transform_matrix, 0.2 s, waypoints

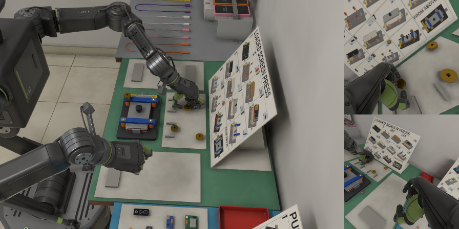R 466 -299 152, -8 33 -94, 98 20 -1, 22, tips 16 21 107, 17 73 108, 6 43 74, -10 40 66, -21 39 60. L 619 53 1, 1 0 -100, -100 -1 -1, 23, tips 16 -20 106, 17 -73 107, 7 -44 75, -10 -40 66, -21 -39 59. Base. Camera 607 -860 934, -3 69 -73, 100 6 1
right matrix: -0.183 0.980 -0.076 0.466 0.923 0.197 0.330 -0.299 0.339 -0.010 -0.941 0.152; gripper: 0.022; thumb: 0.016 0.021 0.107; index: 0.017 0.073 0.108; middle: 0.006 0.043 0.074; ring: -0.010 0.040 0.066; little: -0.021 0.039 0.060
left matrix: 0.006 -1.000 0.005 0.619 -1.000 -0.006 0.001 0.053 -0.001 -0.005 -1.000 0.001; gripper: 0.023; thumb: 0.016 -0.020 0.106; index: 0.017 -0.073 0.107; middle: 0.007 -0.044 0.075; ring: -0.010 -0.040 0.066; little: -0.021 -0.039 0.059
base: 0.000 0.000 0.000

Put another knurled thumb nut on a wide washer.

right matrix: -0.183 0.980 -0.075 0.466 0.923 0.197 0.330 -0.299 0.338 -0.009 -0.941 0.152; thumb: 0.016 0.021 0.106; middle: 0.006 0.044 0.074
left matrix: 0.007 -1.000 0.008 0.619 -1.000 -0.007 0.000 0.053 0.000 -0.008 -1.000 0.000; gripper: 0.024; index: 0.016 -0.073 0.107; middle: 0.007 -0.044 0.074; ring: -0.010 -0.041 0.065
